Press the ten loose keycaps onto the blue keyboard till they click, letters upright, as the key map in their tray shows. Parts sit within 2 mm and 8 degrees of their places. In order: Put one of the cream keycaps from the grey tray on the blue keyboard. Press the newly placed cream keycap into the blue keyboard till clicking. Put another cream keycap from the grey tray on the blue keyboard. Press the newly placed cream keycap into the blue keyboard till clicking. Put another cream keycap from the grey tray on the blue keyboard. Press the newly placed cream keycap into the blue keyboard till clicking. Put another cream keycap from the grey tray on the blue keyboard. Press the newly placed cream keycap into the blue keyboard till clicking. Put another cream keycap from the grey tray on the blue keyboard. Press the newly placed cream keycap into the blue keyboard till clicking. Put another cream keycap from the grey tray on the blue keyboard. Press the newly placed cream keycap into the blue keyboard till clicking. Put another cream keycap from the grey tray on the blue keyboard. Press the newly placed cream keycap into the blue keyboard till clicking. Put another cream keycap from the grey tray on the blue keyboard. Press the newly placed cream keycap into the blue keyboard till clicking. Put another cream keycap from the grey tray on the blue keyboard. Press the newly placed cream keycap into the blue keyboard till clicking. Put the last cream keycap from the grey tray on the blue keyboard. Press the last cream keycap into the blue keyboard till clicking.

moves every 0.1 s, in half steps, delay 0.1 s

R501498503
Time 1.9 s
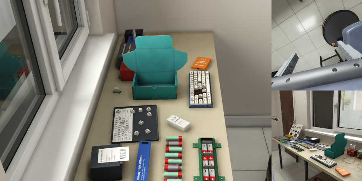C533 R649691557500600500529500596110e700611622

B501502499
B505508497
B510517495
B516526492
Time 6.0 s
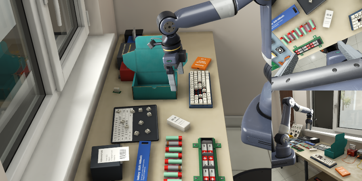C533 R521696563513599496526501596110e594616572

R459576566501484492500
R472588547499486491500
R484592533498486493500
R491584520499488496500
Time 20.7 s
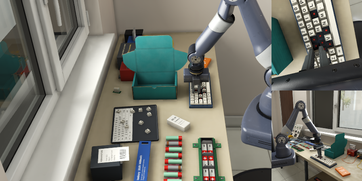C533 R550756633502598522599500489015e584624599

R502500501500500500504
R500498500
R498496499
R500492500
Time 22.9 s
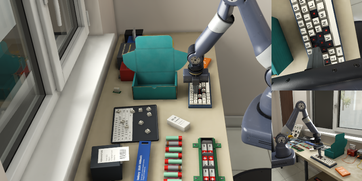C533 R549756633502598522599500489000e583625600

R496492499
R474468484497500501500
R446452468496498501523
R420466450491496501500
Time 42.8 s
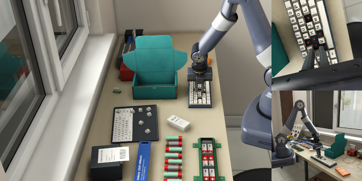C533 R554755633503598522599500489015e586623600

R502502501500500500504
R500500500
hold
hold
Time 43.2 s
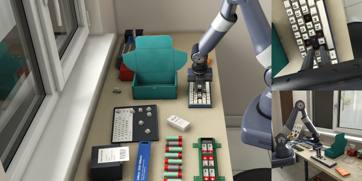C533 R554756633503598522599500489019e585624600

hold
R502496501
R502494501
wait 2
R500498500
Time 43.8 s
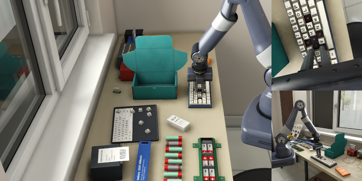C533 R554755633503598522599500489019e586623600

hold
R500498500500500500481
hold
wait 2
R503500499
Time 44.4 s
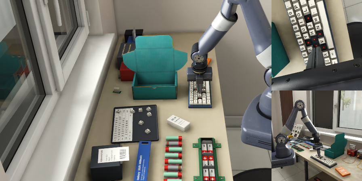C533 R554755633503598522599500489000e586623600

R502504501
R502508501
R502512501
R502514501
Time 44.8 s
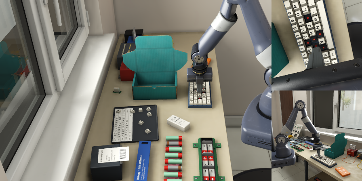C533 R554756633503598522599500489000e585624600

R502518501
R502522501
R502522501500500500500
hold
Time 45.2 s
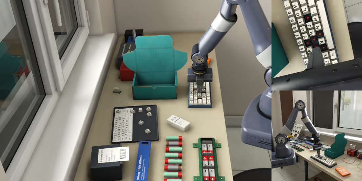C533 R554756633502597522599500489000e585624600

hold
R501508496
R498492493
R476470485500494500500
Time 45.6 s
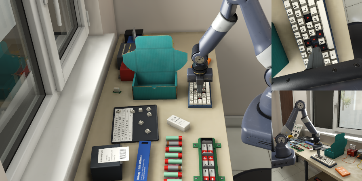C533 R554756633502597522599500489000e585624600

R448452479500486500523
R420462475500478500500
R399482472499468502500
R389496471499462502500
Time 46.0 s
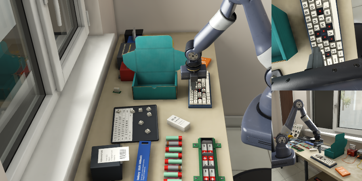C533 R540749628500597523600500502000e583623594

R387500470500462500500
R386500474500460500500
R389500477499460502500
R390498480499462502500
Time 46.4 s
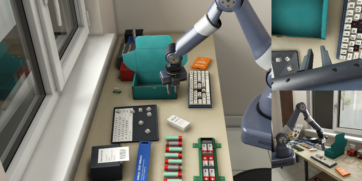C533 R516748622493597521595500531023e572629592

R388498481500460500500
R387500483500460500500
R386500480499460502500
R388500481499460502500
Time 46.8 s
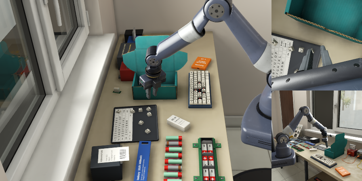C533 R491749618488598518582499557023e561639591

R390502482499460502500
R393508483499460502500
R400514483499462502500
R421524489499470502500
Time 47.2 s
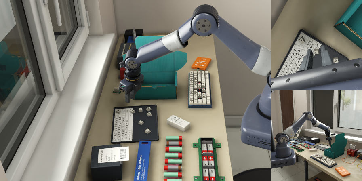C533 R470750614483598514564500577023e552650591

R447530494499478502500
R473524499499488502500
R491516501
hold
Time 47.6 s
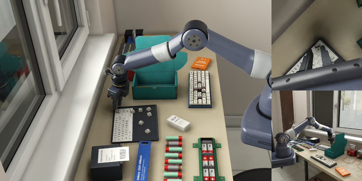C533 R457756612481598510549501587023e544664591

R501500503502500501500
hold
hold
hold
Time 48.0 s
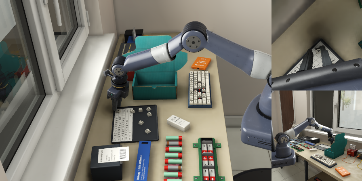C533 R457757612481597511549500587023e544664591

hold
hold
R504496501
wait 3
R502508501498498499500
R501516503
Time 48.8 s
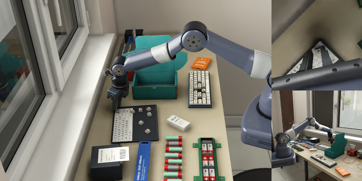C533 R457757612481598511549500587023e544664591

R501518503500498500500
R501514503
R502510501
hold
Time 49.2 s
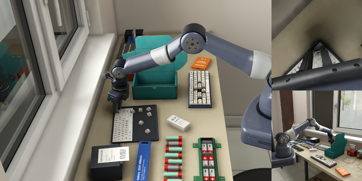C533 R457760612481598510548500588023e543666592

hold
R502498501500500500489
hold
hold
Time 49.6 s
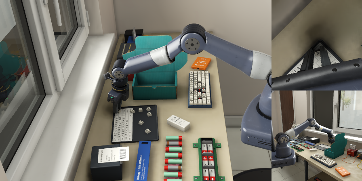C533 R456761612481598510548500588016e543667592

hold
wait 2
R504488501
R508474501499498502500
R525456502499492502500
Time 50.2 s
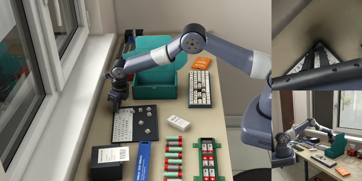C533 R457758612480598510548500588015e544664592

R545446504500482500500
R570454506500466500500
R587470506500452500500
R596482505500444500500
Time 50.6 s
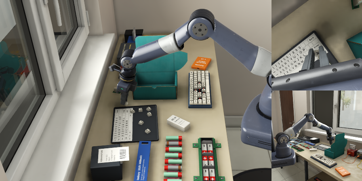C533 R468750613479597507530500595015e550653592

R596490505498442499500
R600496506499440497500
R600498506501440498500
R598498506500440500500
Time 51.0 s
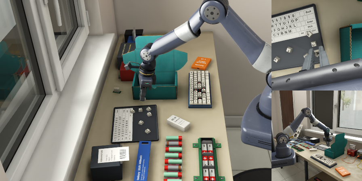C533 R491748615478597496482500598015e565636596

R598498506500440500500
R600500506500440500500
R600500506500440500500
R602498507501440498500
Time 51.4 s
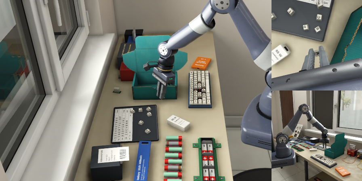C533 R510748616481597488446500584015e573631598

R602498507501440498500
R602498507500440500500
R602500507500440500500
R597502507500442500500
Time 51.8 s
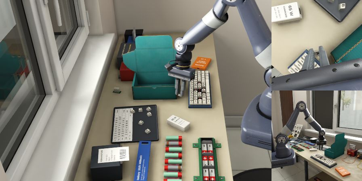C533 R532748618487597481415499553015e583625601

R593506508500442500500
R576514506500452500500
R557518506501466498500
R533518503501482498500
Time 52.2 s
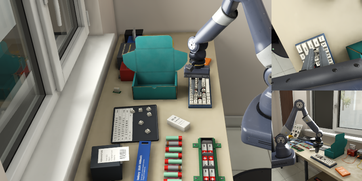C533 R550750619495597478402499518015e589623603

R515514501500492500500
R504508499
hold
hold
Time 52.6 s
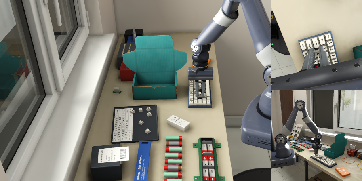C533 R553753620497597478401499512015e589624605

hold
hold
R498500499
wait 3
R500506500502502501500
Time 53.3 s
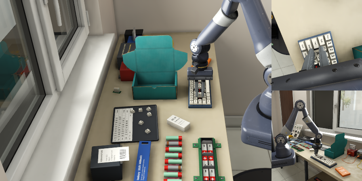C533 R552753619497597478401499512015e588624605

R501510498503502499500
R503510499
R502508501
R502506501
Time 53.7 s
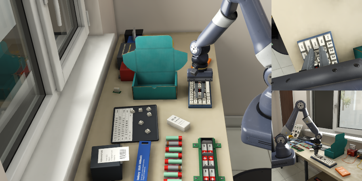C533 R552755619497598479401500513015e587625606

R500502500500500500505
hold
hold
hold
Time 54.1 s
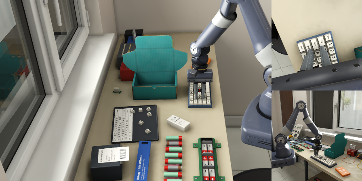C533 R552756619497598479401500513020e587625606

hold
R502496501
R502494501
hold
hold
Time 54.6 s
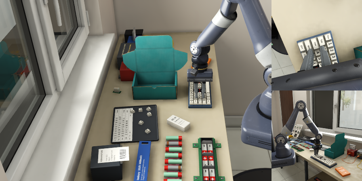C533 R552755619497598479401500513020e587625606

hold
R502498501500500500480
hold
hold
R500500500
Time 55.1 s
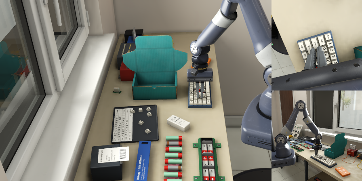C533 R552755620497598479401500513000e587625606

hold
hold
R503502499
R503506499
R502510501
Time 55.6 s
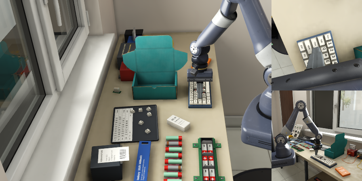C533 R552755619497598479401500513000e587625606

R500512500
R500516500
R500520500
R500522500
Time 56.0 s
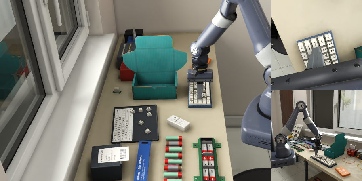C533 R552756619497598479401500513000e586625606

hold
hold
R500508500
R496492499500502500500
R474470489502504501500
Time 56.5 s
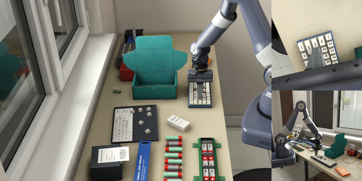C533 R552756619497598479401500513000e586625606

R447452475506506500523
R422464463511512498500
R402484458516518497500
R395498456518520496500
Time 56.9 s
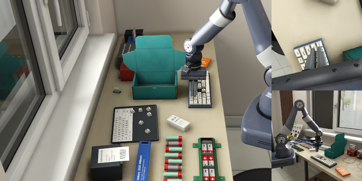C533 R542749615497599484402500518010e586623599

R395500454518522496500
R397500455518522496500
R397500456519522494500
R400500458519522494500
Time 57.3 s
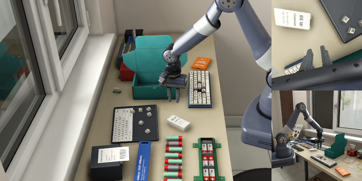C533 R516749604500600500406500535023e570630588

R401502456517524493500
R403506457518524492500
R412514460516520491500
R432522469513516494500
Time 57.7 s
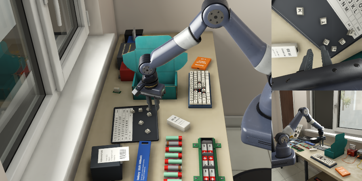C533 R497750595507599512413500549023e559639582

R452530479510512497500
R475526487504508499500
R491518495
R500508500500500500500
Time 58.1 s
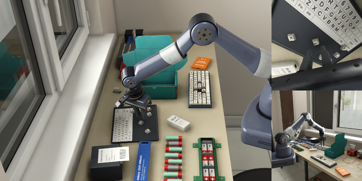C533 R486755589512598518418500557023e549651577

hold
hold
hold
hold
hold
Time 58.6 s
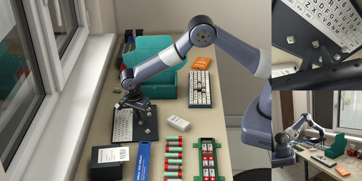C533 R485757589512598518418500557023e548652577

R505496504
hold
R504498501
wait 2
R502506501
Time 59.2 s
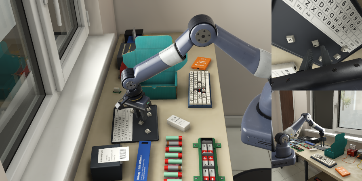C533 R486757590512598518418500557023e549652577

R502516501
R502518501
R502514501
R502506501
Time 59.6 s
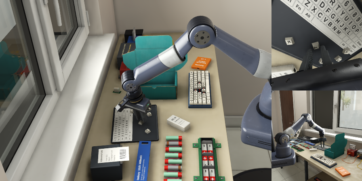C533 R486759590512598518418500557023e548653577

R502502501
hold
R502498501500500500489
hold
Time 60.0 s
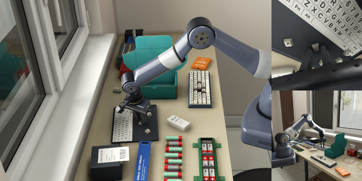C533 R486761590512598518418500557022e547654577

hold
hold
hold
hold
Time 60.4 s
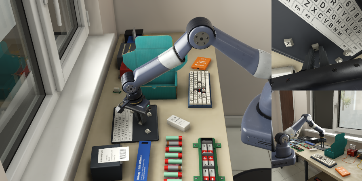C533 R486761590512598518418500557015e547654577

R504490501
R505478504
R516462510499510502500
R529452519499522502500
R544456531500542500500
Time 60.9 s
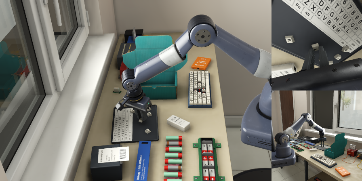C533 R488755591513598517421499561015e551649579

R556468539498558499500
R564478542498568499500
R567486543500572500500
R567492543501572498500
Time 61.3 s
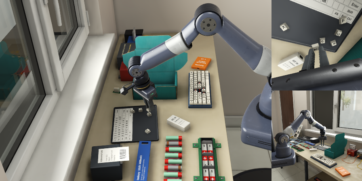C533 R499749599519598509454500589015e557641585

R565496545500572500500
R565498545500572500500
R565498545500572500500
R563498544500572500500
